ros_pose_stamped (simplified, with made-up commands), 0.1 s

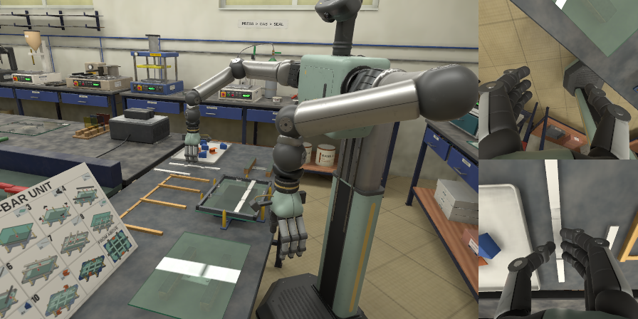R 514 -463 903, -1 1 -100, 48 88 0, 7, tips 0 -13 145, 23 12 146, 0 11 146, -23 12 147. L 411 375 990, 0 1 -100, 2 -100 -1, 89, tips 0 54 145, 23 -52 147, 0 -53 147, -23 -52 147. Base. Camera 715 960 1456, -28 -89 -36, -96 29 3
right_pose: {position: {x: 0.5143, y: -0.4628, z: 0.9035}, orientation: {x: -0.245, y: -0.969, z: -0.002, w: 0.003}}
right_gripper: {position: 0.0071}
right_thumb: {thumb_x: 0.0000, thumb_y: -0.0133, thumb_z: 0.1449}
right_index: {index_x: 0.0230, index_y: 0.0118, index_z: 0.1464}
right_middle: {middle_x: 0.0000, middle_y: 0.0115, middle_z: 0.1464}
right_ring: {ring_x: -0.0230, ring_y: 0.0119, ring_z: 0.1471}
left_pose: {position: {x: 0.4106, y: 0.3754, z: 0.9896}, orientation: {x: -1.000, y: -0.009, z: 0.002, w: 0.003}}
left_gripper: {position: 0.0895}
left_thumb: {thumb_x: 0.0000, thumb_y: 0.0544, thumb_z: 0.1451}
left_index: {index_x: 0.0230, index_y: -0.0525, index_z: 0.1467}
left_middle: {middle_x: 0.0000, middle_y: -0.0528, middle_z: 0.1467}
left_ring: {ring_x: -0.0230, ring_y: -0.0525, ring_z: 0.1466}
base: {forward: 0.0000, left: 0.0000, turn_left: 0.000}

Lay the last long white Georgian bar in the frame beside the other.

right_pose: {position: {x: 0.5141, y: -0.4624, z: 0.9006}, orientation: {x: -0.245, y: -0.969, z: 0.002, w: 0.002}}
right_gripper: {position: 0.0069}
right_thumb: {thumb_x: 0.0000, thumb_y: -0.0134, thumb_z: 0.1450}
right_index: {index_x: 0.0230, index_y: 0.0121, index_z: 0.1460}
right_middle: {middle_x: 0.0000, middle_y: 0.0119, middle_z: 0.1460}
right_ring: {ring_x: -0.0230, ring_y: 0.0118, ring_z: 0.1471}
left_pose: {position: {x: 0.4106, y: 0.3753, z: 0.9896}, orientation: {x: -1.000, y: -0.009, z: 0.002, w: 0.003}}
left_gripper: {position: 0.0897}
left_thumb: {thumb_x: 0.0000, thumb_y: 0.0548, thumb_z: 0.1450}
left_index: {index_x: 0.0230, index_y: -0.0528, index_z: 0.1467}
left_middle: {middle_x: 0.0000, middle_y: -0.0531, middle_z: 0.1466}
left_ring: {ring_x: -0.0230, ring_y: -0.0528, ring_z: 0.1466}
